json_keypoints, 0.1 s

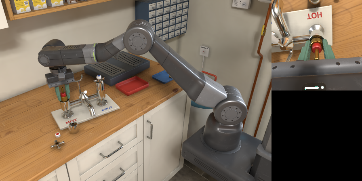R 639 398 118, 0 0 -100, 24 97 0, 29. Camera -264 785 708, 63 -58 -52, -68 -73 -2
{"arm": {"points": [638.8, 397.9, 237.9, 633.2, 374.3, 117.8, 644.8, 422.1, 118.0]}}

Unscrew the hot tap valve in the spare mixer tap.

{"arm": {"points": [638.5, 397.9, 238.7, 640.4, 388.3, 118.7, 636.4, 407.9, 118.7]}}
